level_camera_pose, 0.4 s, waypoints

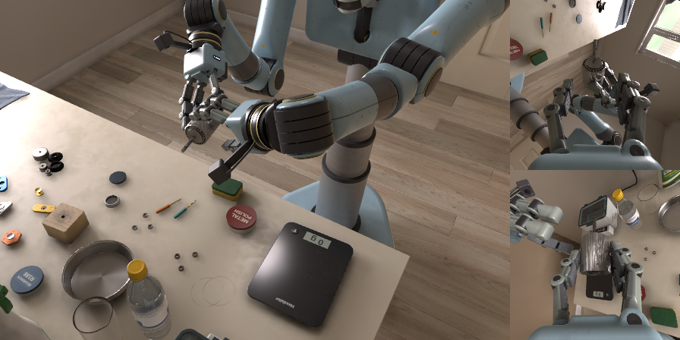R -96 498 619, 1 51 -86, -74 58 33, 44. L -69 467 571, -57 53 63, -54 -82 20, 64. Camera 835, 0 70 71, 100 0 0
R476625405501551414426558533044 L483617393443553563446418520064

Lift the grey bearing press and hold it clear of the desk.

R476625405501550414426558533031 L481619395443553562447418521064
